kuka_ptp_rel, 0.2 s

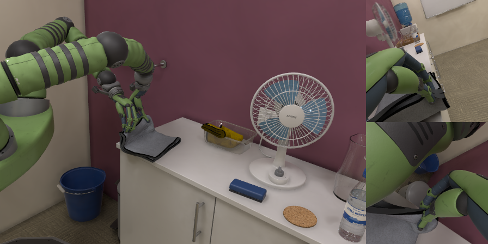R joints -30 83 36 65 -46 51 -68, 507 338 871, 38 -10 -92, -66 66 -35, 5, tips 14 25 147, 24 44 145, 6 47 145. L joints 86 59 61 141 -114 5 25, 428 214 875, 9 -42 -90, -72 60 -35, 4, tips 14 -33 146, 22 -51 143, 6 -53 143. Torso joints 520. Camera 490 -1028 1429, 13 92 -38, 99 -11 7

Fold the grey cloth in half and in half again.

R: PTP_REL {A1 5.91, A2 1.59, A3 4.94, A4 -1.39, A5 3.58, A6 1.68, A7 -7.44}
R: GRIP(0.0)
R: SET_thumb({thumb_x 0.5, thumb_y 1.1, thumb_z -0.8})
R: SET_middle({middle_x -0.4, middle_y -1.0, middle_z -0.9})
L: PTP_REL {A1 -7.80, A2 -1.56, A3 1.02, A4 -2.48, A5 4.14, A6 7.91, A7 5.89}
L: GRIP(0.0)
L: SET_thumb({thumb_x 0.4, thumb_y -1.9, thumb_z -0.1})
L: SET_middle({middle_x -0.5, middle_y 1.3, middle_z -0.2})
